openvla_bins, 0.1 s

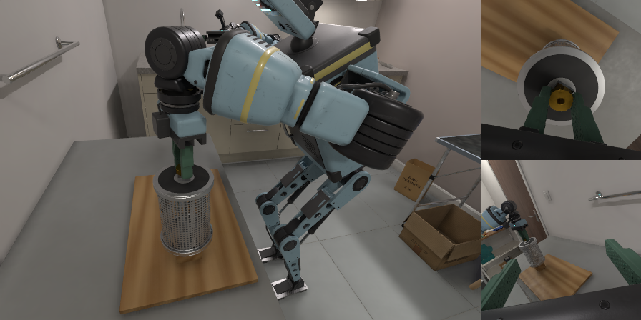R -118 -458 945, -40 51 -76, -91 -19 36, 110. L -111 14 478, -8 85 52, 52 48 -70, 27. Base. Camera 533, 7 -85 -52

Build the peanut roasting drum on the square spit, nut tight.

128 128 128 128 128 128 255 128 128 128 128 128 128 36 128 128 128
